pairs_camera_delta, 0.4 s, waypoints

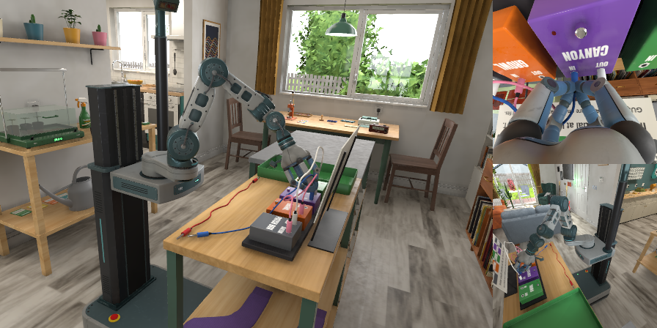R 224 81 1122, 45 89 -10, 89 -45 10, 5, tips 0 -10 157, 11 0 158, 0 14 159, -14 0 160. Base. Camera 517, 6 -95 -31

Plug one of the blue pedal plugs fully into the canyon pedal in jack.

position x=+1 y=+3 z=-1 rotation rx=+0.1 ry=-0.2 rz=+0.6 grip=-5 thumb thumb_x=+0 thumb_y=+2 thumb_z=-1 index index_x=-5 index_y=+0 index_z=-2 middle middle_x=+0 middle_y=-16 middle_z=-8 ring ring_x=+17 ring_y=+0 ring_z=-9
